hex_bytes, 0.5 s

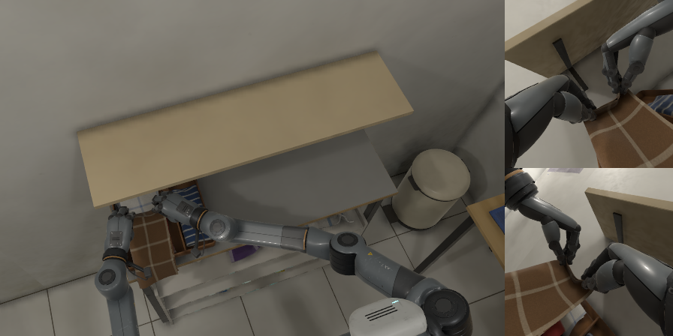R -242 1355 602, -61 72 33, -63 -69 34, 0, tips 15 39 125, 24 50 125, 6 52 126, -13 48 121. L -320 1358 576, -1 71 70, 2 70 -71, 0, tips 16 -39 125, 24 -53 126, 6 -55 127, -13 -48 121. Base. Camera 1501, 2 88 48, 100 -3 0

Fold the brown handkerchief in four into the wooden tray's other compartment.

7588AC83D7AF7F77FBFFF8008008008008008008008008008008008007BB718878852807809FFF800800800800800800800800800800800800800800800
